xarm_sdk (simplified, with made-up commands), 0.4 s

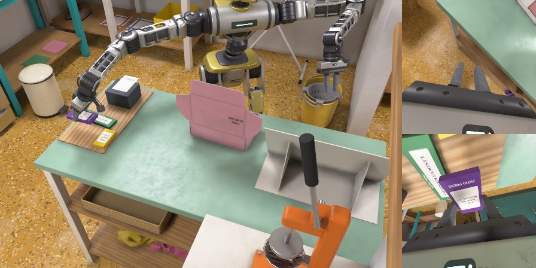R 306 -756 95, -25 -40 -88, 84 -55 1, 57. L 430 298 125, 44 -2 -90, -3 -100 0, 25. Base. Camera 1539 -475 1062, -71 13 -69, 20 98 -2
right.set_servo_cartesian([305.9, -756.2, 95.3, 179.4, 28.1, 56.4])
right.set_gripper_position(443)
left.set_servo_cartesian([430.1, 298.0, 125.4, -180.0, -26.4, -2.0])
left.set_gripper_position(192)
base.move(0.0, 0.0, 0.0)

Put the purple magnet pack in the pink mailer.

right.set_servo_cartesian([304.3, -655.7, 128.7, 179.8, 28.2, 56.3])
right.set_gripper_position(366)
left.set_servo_cartesian([430.1, 297.8, 125.2, -180.0, -26.3, -2.0])
